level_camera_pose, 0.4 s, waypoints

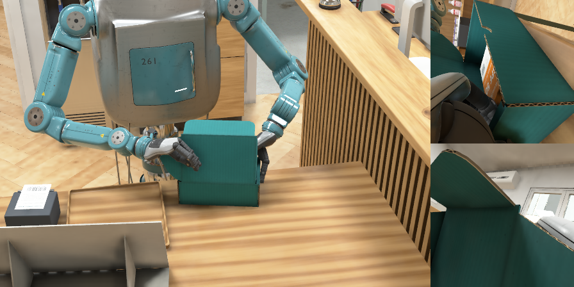R -66 969 1483, 79 57 -22, 42 -77 -49, 0, tips 12 48 123, 22 49 125, 3 52 124. L 103 1065 1552, 9 81 -57, 98 2 19, 4, tips 12 -32 124, 20 -49 124, 4 -53 125. Base. Camera 1913, -1 52 85, 100 1 0
R483742621579557478542423451000t500500500i500500500m500500500 L526766638509581443598502519004t500500500i500500500m500500500 B500500500

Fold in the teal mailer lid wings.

R488743617577556470535423446001t507526486i498480489m501492496 L526767638509582443598502519000t509467485i500511494m501515492
